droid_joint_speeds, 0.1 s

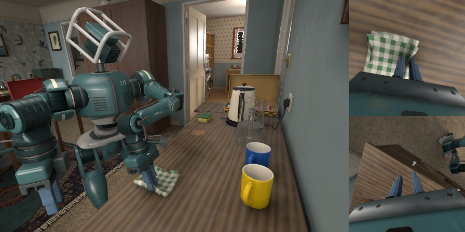R joints 96 51 -87 81 -88 98 -39, 528 -321 108, 1 0 -100, -94 35 -1, 25. L joints 85 -5 -88 64 68 -92 93, 532 -68 19, 25 12 -96, 41 -91 -1, 14. Torso joints 321. Base. Camera 954 -315 413, -73 60 -32, 65 76 -4

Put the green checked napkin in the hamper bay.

[0.00, 0.00, 0.00, 0.00, 0.00, 0.00, 0.00, 0.78, 0.00, 0.01, 0.00, 0.03, 0.00, -0.01, 0.02, 0.87, 0.001, 0.000, 0.000, 0.00]
